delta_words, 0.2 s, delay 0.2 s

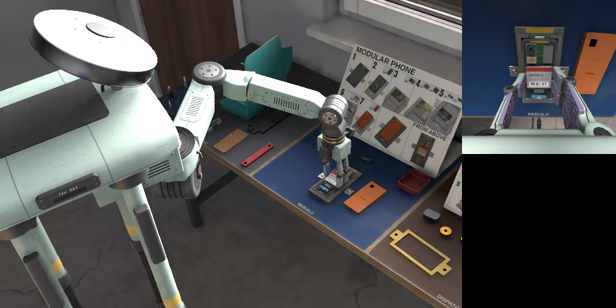R 151 1273 1290, 0 100 0, 68 0 -74, 46. Base. Camera 1315, -9 66 74, 99 13 0

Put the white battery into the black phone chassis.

R down 5 tipaway 0 close 5
